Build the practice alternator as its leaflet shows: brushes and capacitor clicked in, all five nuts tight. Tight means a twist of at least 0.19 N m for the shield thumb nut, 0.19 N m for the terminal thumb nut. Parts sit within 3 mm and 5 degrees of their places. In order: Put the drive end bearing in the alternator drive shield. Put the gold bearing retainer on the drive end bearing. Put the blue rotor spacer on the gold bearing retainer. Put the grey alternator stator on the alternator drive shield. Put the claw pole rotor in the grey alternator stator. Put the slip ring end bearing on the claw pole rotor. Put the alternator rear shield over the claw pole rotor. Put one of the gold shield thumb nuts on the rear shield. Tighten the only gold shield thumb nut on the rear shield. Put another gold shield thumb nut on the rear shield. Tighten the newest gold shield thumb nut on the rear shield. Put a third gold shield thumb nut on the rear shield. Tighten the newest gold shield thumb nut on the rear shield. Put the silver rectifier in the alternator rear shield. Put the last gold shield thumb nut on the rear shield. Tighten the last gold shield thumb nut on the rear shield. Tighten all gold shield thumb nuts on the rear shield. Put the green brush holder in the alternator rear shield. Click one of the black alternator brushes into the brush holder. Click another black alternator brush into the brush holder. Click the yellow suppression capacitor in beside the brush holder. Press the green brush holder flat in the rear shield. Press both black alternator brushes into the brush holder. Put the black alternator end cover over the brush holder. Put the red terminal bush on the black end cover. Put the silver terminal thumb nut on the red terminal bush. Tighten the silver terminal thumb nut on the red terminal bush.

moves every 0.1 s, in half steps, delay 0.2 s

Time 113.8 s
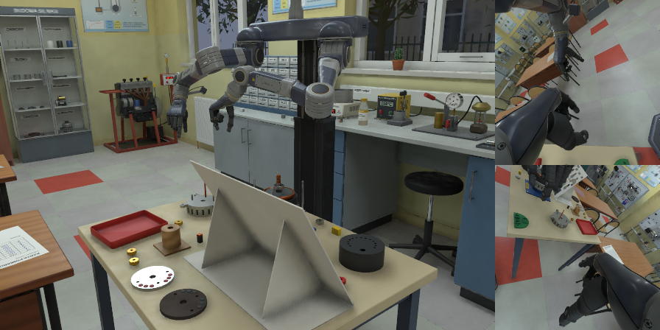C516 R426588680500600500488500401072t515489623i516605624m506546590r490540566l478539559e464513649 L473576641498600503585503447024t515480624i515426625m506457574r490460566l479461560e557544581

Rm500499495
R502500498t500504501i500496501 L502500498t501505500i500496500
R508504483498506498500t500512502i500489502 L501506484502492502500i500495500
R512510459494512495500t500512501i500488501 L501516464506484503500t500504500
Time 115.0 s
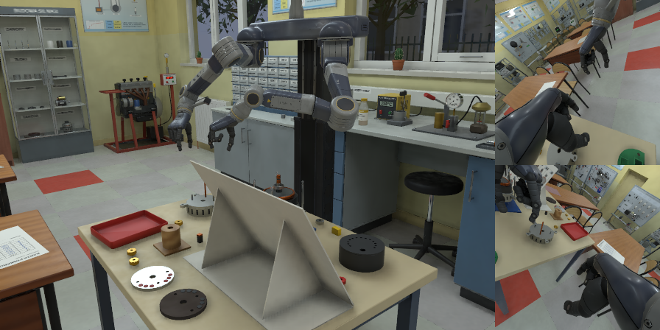C516 R434598644512598484456491411035t515512625i515580625m506543574r490540565l479539559e483505641 L471591609488598518599514491031t515485624i515421625m506456574r490460566l479461560e578558585

R524528404491526485500i500496500m500499500r500499500e585546489 L498540407518462502500e509510509
R522528406491526485500i499500500e579544495 L498540407518464500500e503510508
R522526406491526485500i500501500e566536500 L496538405518464498500e493506507
R522528406491526485500m500501500e552528503 L496542411518464498500e486504503
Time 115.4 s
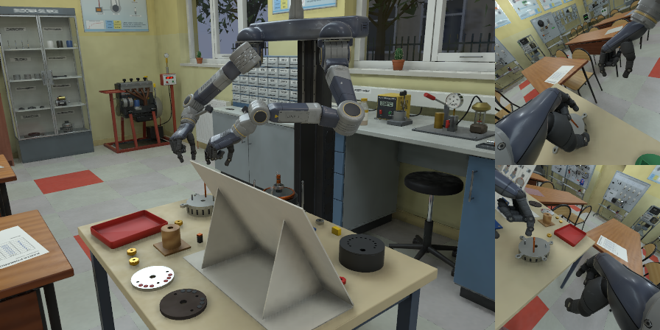C516 R439604623518595475438492422030t515515625i515577625m506543574r490540566l479539560e501513639 L470599588482595527597513521031t515485624i515421625m506456574r490460566l479461560e582561588

R520526403491526485500r500501500e546530506 L496540411518464498500e480498498
R522526408493526483500e540536507 L496538413518466496500e472494496
R519526419495522486500e526532506 L497536423516470497500e468492495
R516526435495516490500e515534507 L497534442512478497500
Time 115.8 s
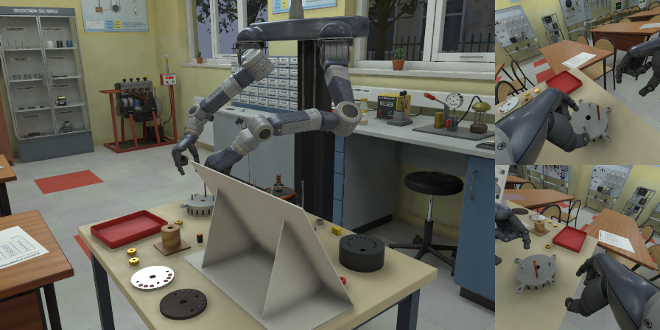C516 R444610601525591466423497436031t515515625i515579625m506544574r490540566l479539560e511520640 L468609568476590535588505547031t515485624i515421625m506456574r490460566l479461560e578561588

R509530463497510494500e503534506 L499534466506486499500
R505534486498506496500 L499534488502494498500
R500522500 L500522500
R500506502
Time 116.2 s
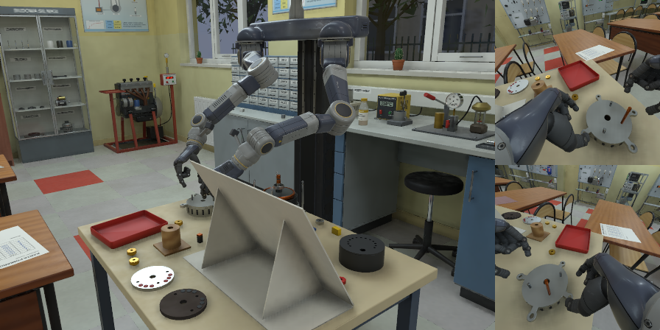C516 R446617591527588462418500443031t515515625i515579625m506544574r490540566l479539560e513526641 L468617559473588539582500557031t515485624i515421625m506456574r490460566l479461560e573561588

hold
hold
hold
hold
R498498504 L500498504
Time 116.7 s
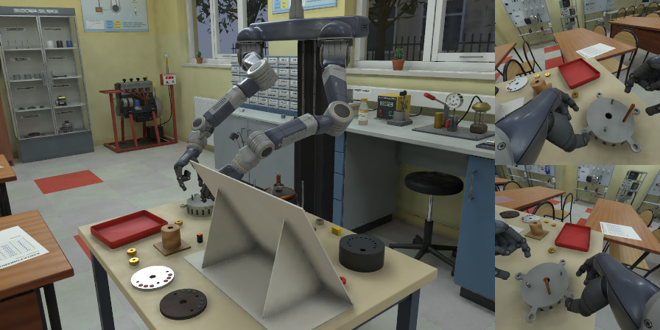C516 R446618591527588461418500443031t515515625i515579625m506544574r490540566l479539560e512527641 L468618559474588539582500557031t515485624i515421625m506456574r490460566l479461560e572561589

L497496506
hold
hold
hold
R506516495 L497516510500498502500
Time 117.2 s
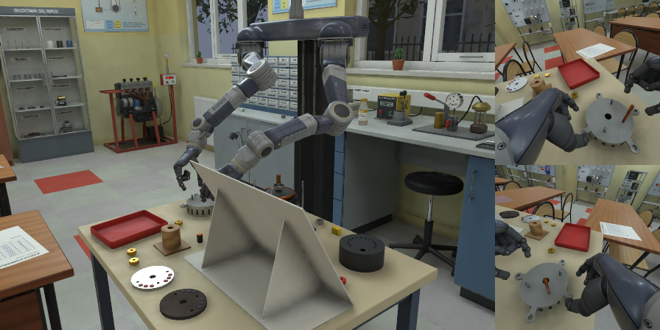C516 R446617591527588461418500443031t515515625i515579625m506544574r490540566l479539560e512527641 L467617560474588539582500557031t515485624i515421625m506456574r490460566l479461560e572561588

R511532489500498502500 L494532518
R509542493 L497544516500498500500
R504544498 L499544508
R504534498e486522505 L497532508
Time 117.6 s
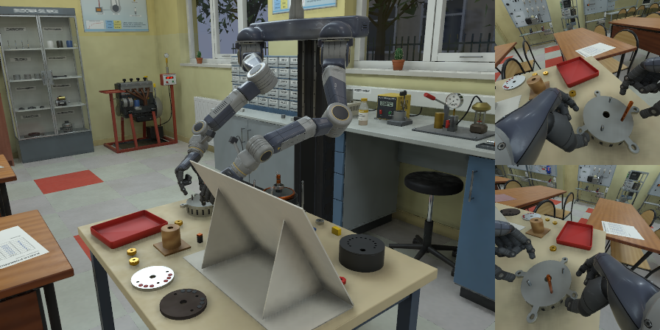C516 R447622589527588462418500442031t515515625i515579625m506544574r490540566l479539560e512530642 L467622561473588539582500557031t515485624i515421625m506456574r490460566l479461560e572562590

R506520495 L493520513
R509506489 L491506515
R511502487 L490500519
R513498485 L488498521
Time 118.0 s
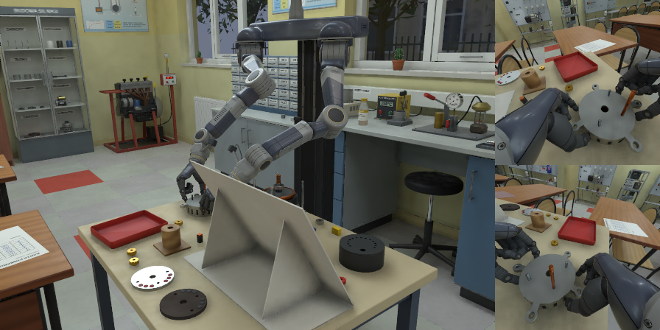C516 R448629587527588462418500442031t515515625i515579625m506544574r490540566l479539560e511535643 L466629563473588538582500558031t515485624i515421625m506456574r490460566l479461560e569564593

R516498483i500499500e506504503 L488498523t502499500i500501500
Re504506502 L490498521t504498500i501503500
R513496489t504505500i502495500 Lt506494500i502505500
Rt505510499i502491499m500500498r500500498l500500498e504504502 L492496517t507490500i503510500m500500498r500500498l500499498
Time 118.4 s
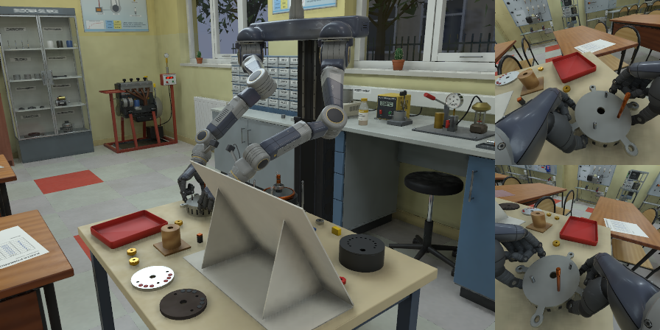C516 R449629585526589462418499443035t511513624i513581625m506544574r490540566l479539560e512536643 L464629565472589537581500559034t510487624i513418625m506456574r490460566l479461560e568565593

R513490491t506514499i503487499m500500497r500500497 L492492517t506486499i503514499m500500497r500500497l501500497
R513476491m500500497r500500497l501500497 L493478515m500500497l501500497
R513462489m500500497r500500497 L495462516i503513499m500500497r500500497l501500497e507488487
R513444489m500500497r500500497l501501497 L495446516t507487499m500500497r500500497
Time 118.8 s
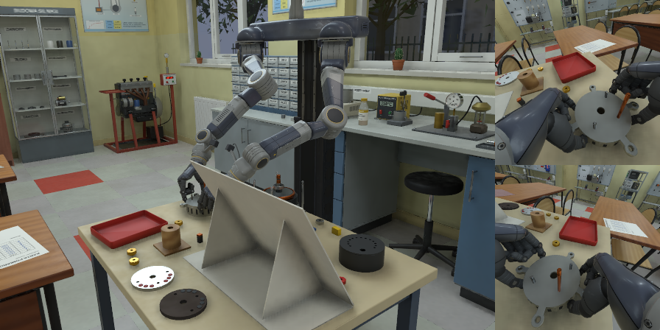C516 R449628586525589463418500443033t511514624i513581625m506544571r490540563l479539558e513535643 L464627565473589538581500559033t510486624i513419625m506456571r490460564l479461557e569564593

R515428489 L495432516
R513420489t507511499i503488499m500500497r500500497l500500498 L495422516m500500497r500500497l500500498
R513418489m500500497l500500498 L495420516
R513416489i503489499m500500497r500501497l500500498 L494420518i503512499m500500497r500500497l500500498e506474478
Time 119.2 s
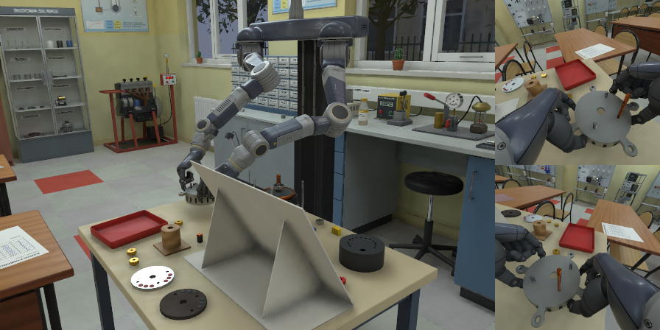C516 R449615585525589462418499443033t511514624i513581625m506544568r490540560l479540555e517526642 L464614565472589537581501559033t510485624i513419625m506456568r491460560l479461555e573561589

R513416491m500500497l500501498 L494418520e506472476
R516418497t507510499m500500497r500501498l500501498 L500418524t508488499m500500497r499499498l500499498e508476481
R522420504498494498500 L505422533502500500500e511482485
R531424515498490498500 L514428543502496502500e519490492
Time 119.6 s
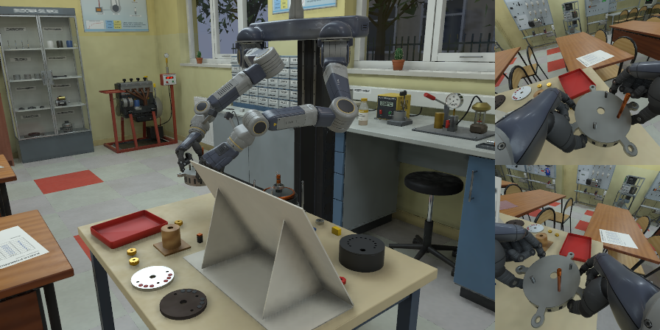C516 R450598586525589462418499443033t510514624i513580625m506544564r490541557l478541552e520513641 L465597565472589537581501559032t510485624i513419625m506456565r490460558l479460552e576556584

R536434527498490496500t508511499m500501499r499501499l500501499 L521438556502494502500t508489499i503512499m500499499r500498499l500499499e526498498
R545450538496488496500 L530452569502494500500e532508507
R550466547496486498500 L537466580502492500500e535520515
R552478553498484498500 L541482586502490502500r500499499l500499500e536530525
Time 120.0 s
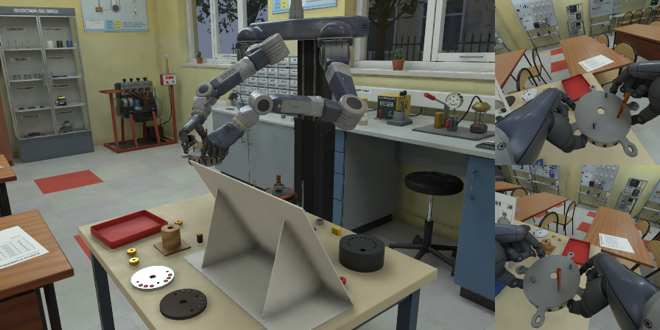C516 R455585593527589464421500439033t511514624i513581625m506545562r490542556l478542551e526502643 L470585573470589535578501563033t510485624i513419625m506455563r490458556l478459551e583556584

R553488555498482498500 L543492588502490502500e535534533
R555494555498484496500 L543496588502490500500
R553498555498484496500 L541496588502490500500
R550498549496484496500e537532513 L535496581504492502500
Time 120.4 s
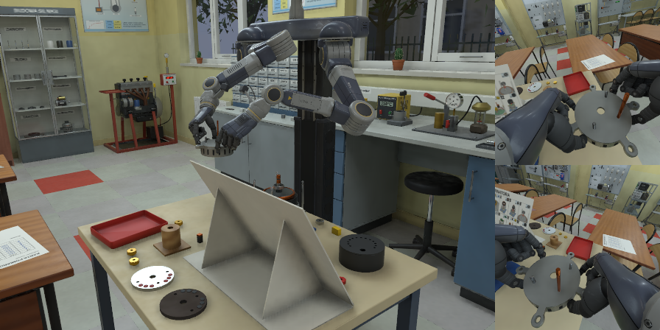C516 R464582606530589467426500432034t511514624i513581625m506545562r490542556l478542551e533501646 L481583588467589532571501570033t510486624i513419625m506455563r490457556l478458551e592563591

R545498542496486496500e533532513 L530498571502494502500
R540498530498488496500e519512510 L521498558502494500500e510518527
R532498519498490496500e510500505 L512498545t509487499e504508518
L503496532502500502500
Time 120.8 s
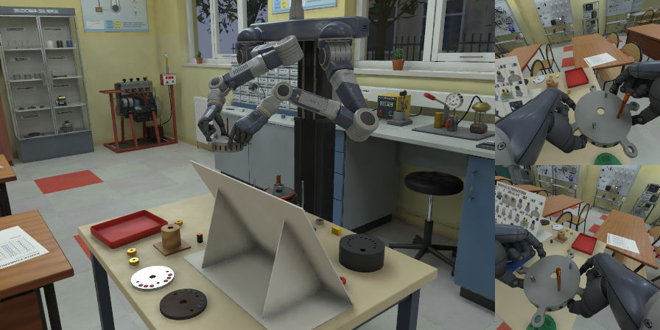C516 R470583616532589469431499427034t511515624i513581625m506545562r490542556l478542551e538506648 L488583599465589530567501575033t509486624i513419625m506455563r490457556l478458551e596569598

R516500497
Rt509511499i502488499r500501500
hold
hold
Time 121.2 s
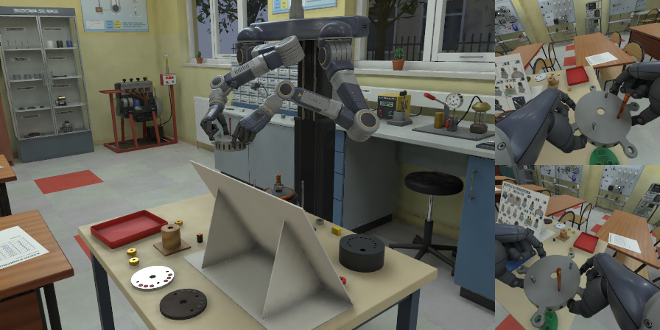C516 R472583619533589469433500426033t511515624i513581625m506545562r490542556l478542551e539506648 L490582602464589530565501576033t509486624i513419625m506455563r490457556l478458551e598570601

Lt511487499i502511499 B500495505
B500487515
B500477526
B500468535
B501460545
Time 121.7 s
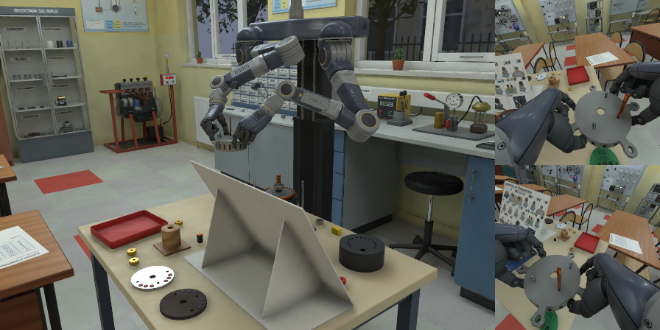C516 R472583618534589470434500425033t511515624i513581625m506545562r490543556l478542551e538506650 L491583602464589529564500577033t509486624i513419625m506455563r490457556l478458551e598570603

B501453554
B502446561
B502440567
B503436572
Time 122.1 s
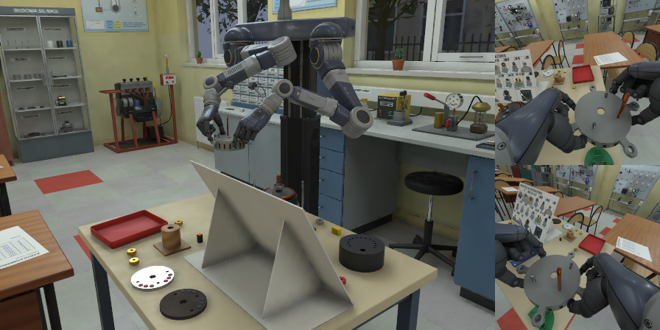C516 R469583619538589475445500417033t511515624i513581625m506545562r490543556l478542551e530507658 L490582605461589524553501585033t509486624i513419625m506455563r490457556l478458551e596570620

Rt510510499 L487498513 B503434575
B504432577
B504431578
B504431578
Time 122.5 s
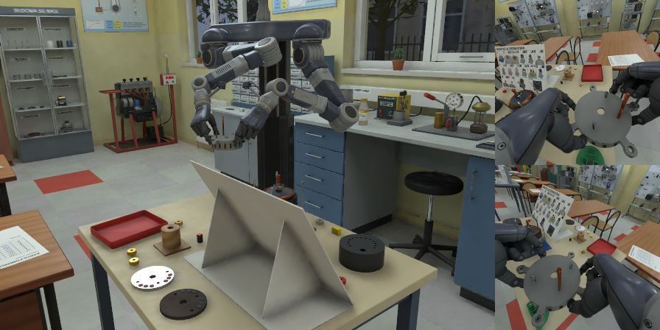C516 R464583619543589485466500406033t511515624i513581625m506545562r490543556l478542551e513507673 L488582611456589514531501595033t509486624i513419625m506455563r490457556l478458551e586570654

B503434576
B503437571
B502442566
B502448560
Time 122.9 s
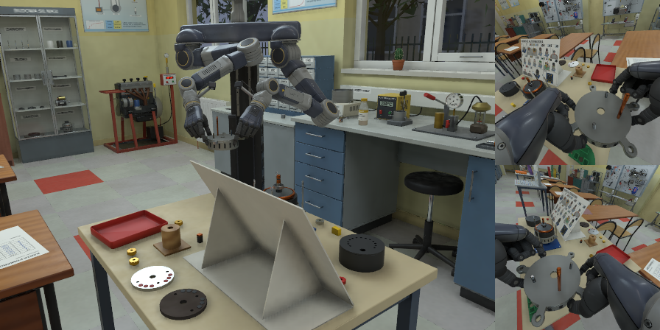C516 R460583617545589495489500401033t511515624i513581625m506545562r490543556l478542551e495506681 L485582615454589503508501600033t509486624i513419625m506455563r490457556l478458551e571570680

B501455552
B501462543
B500470533
B500479523
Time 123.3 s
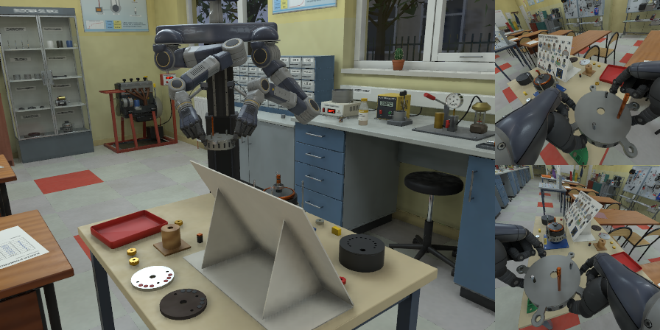C516 R457583616545589503507500400033t511515624i513581625m506545562r490543556l478542551e482506684 L482582617454589495491500600033t509486624i513419625m506455563r490457556l478458551e557570695

B500489513
B501495506
B503493509
B507486518
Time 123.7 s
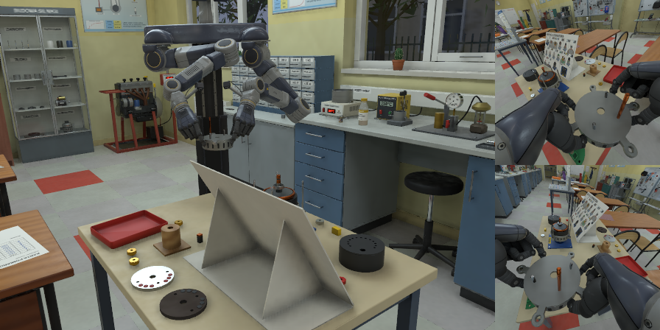C516 R456583615545589506513500401033t511515624i513581625m506545562r490543556l478542551e478506685 L481582618455589492485501599033t509486624i513419625m506455563r490457556l478458551e552570699

B511477529
R506498503 B515468539
B519461548
B523455556
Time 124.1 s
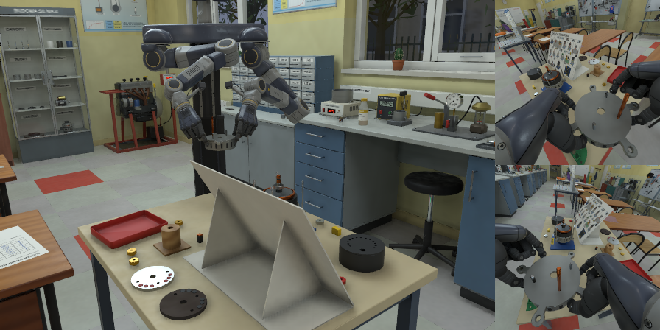C516 R458582611544589508519500402033t511515624i513581625m506545562r490543556l478542551e473507681 L483582616455588489478501598033t509486624i513419625m506455563r490457556l478458551e546570701

B526450563
B528446569
B530443574
B532441577
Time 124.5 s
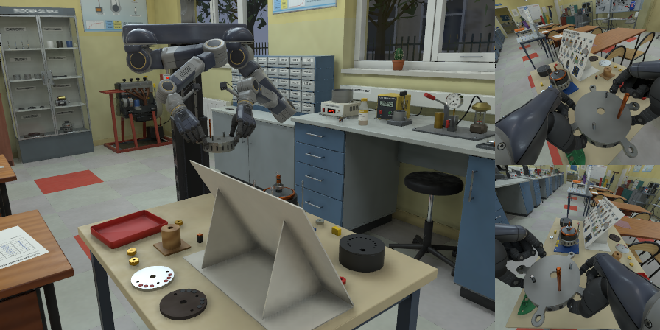C516 R459583601543589515534500406033t511515624i513581625m506545562r490543556l478542551e465507674 L483582610457589483464501593033t509486624i513419625m506455563r490457556l478458551e534570703

B533440578
B533439578
B532440577
B530442575
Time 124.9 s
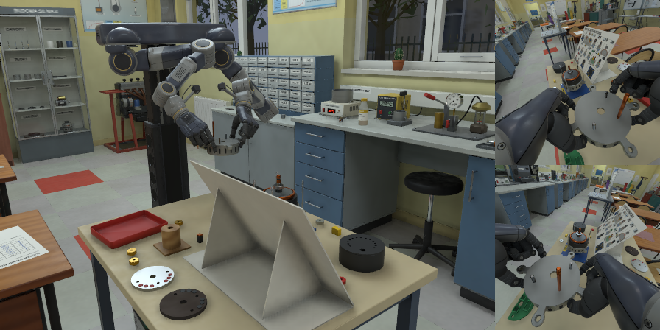C516 R466583586537589526557500418033t511515624i513581625m506545562r490543556l478542551e452506656 L487582600463589472441501581033t509486624i513419625m506455563r490457556l478458551e510570704

B529445571
B527449565
B523454558
B520460550
